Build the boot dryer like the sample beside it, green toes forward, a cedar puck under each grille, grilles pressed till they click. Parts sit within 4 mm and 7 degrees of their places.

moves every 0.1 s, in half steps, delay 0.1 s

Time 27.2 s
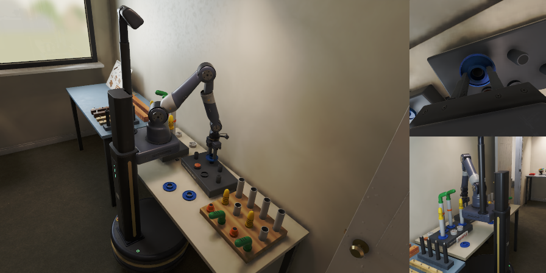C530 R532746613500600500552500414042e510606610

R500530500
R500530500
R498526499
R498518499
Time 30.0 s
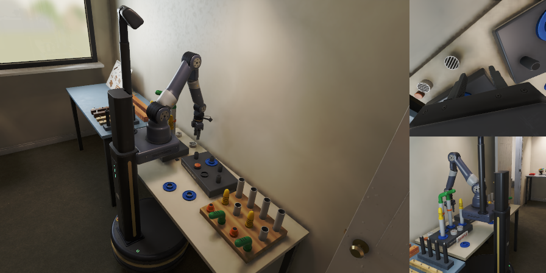C530 R502739665497600498530499405052e487600645

R446526587501514503500
R448528584502508501500
R448530584502504501500
R449530582
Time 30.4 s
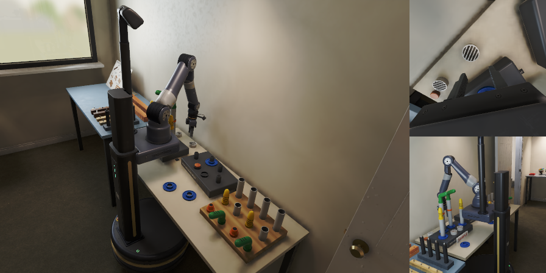C530 R490745684495600498521499402052e480606659

R447530581
R446530583
R447532581
R447534581
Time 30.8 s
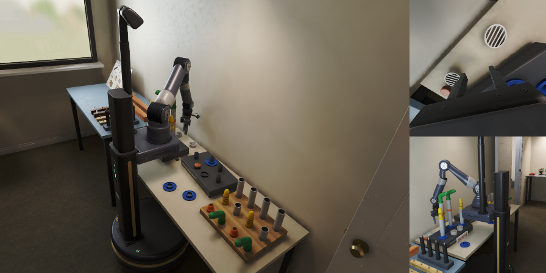C530 R480751701495600498521499402052e471615671

R452532572
R458532564
R469532547
R479530532
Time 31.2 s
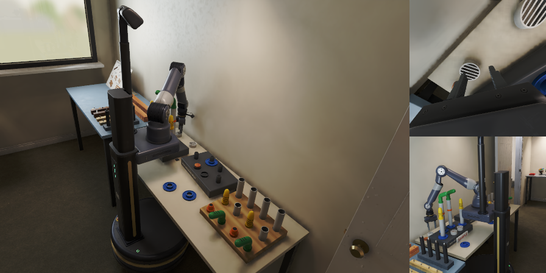C530 R469760719495600498521500402052e463625681

R490516515
R498504504
hold
R499498497
hold
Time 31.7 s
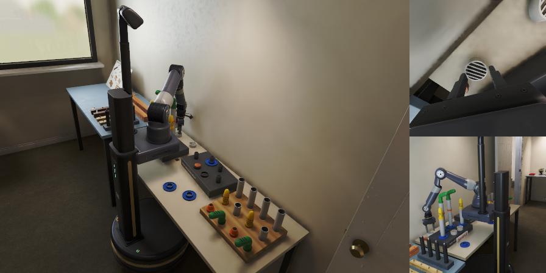C530 R467763722495600499521500402052e461630684

hold
hold
R500496496
hold
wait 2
